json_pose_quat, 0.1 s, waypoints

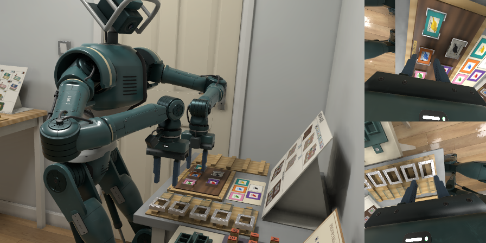R 344 -259 893, 0 -1 -100, -100 -1 0, 43. L 365 1 853, 0 0 -100, 100 1 0, 43. Base. Camera 648 -1158 1282, -28 93 -22, 95 30 6
{"right": {"position": [0.344, -0.259, 0.893], "rotation": [0.005, 0.711, -0.703, 0.002], "gripper": 0.043}, "left": {"position": [0.365, 0.001, 0.853], "rotation": [0.002, 0.705, 0.709, 0.001], "gripper": 0.043}, "base": [0.000, 0.000, 0.000]}

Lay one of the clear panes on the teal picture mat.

{"right": {"position": [0.330, -0.207, 0.871], "rotation": [0.002, 0.708, -0.706, 0.000]}, "left": {"position": [0.364, 0.070, 0.878], "rotation": [0.002, 0.709, 0.705, 0.003]}, "base": [0.001, 0.000, 0.000]}
